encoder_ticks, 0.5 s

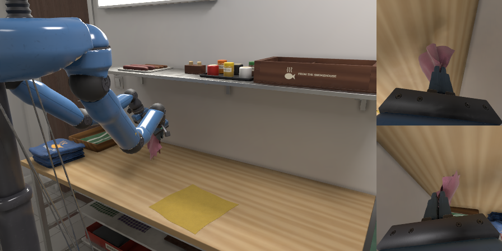R joints -18 36 69 12 -70 -59, 716 37 169, 48 35 -80, -87 31 -38, 8. L joints -3 43 63 14 -86 -107, 740 126 185, 32 -25 -91, 87 -31 39, 3. Torso joints 736. Base. Camera -516 -936 724, 80 51 -30, 53 -85 -2
1842,2452,2830,2180,1255,1378,8,2011,2536,2761,2202,1074,833,3,736,0,0,2048

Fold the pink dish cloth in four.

1875,2389,2886,2364,1211,1358,4,2004,2524,2818,2169,905,869,0,736,0,0,2048
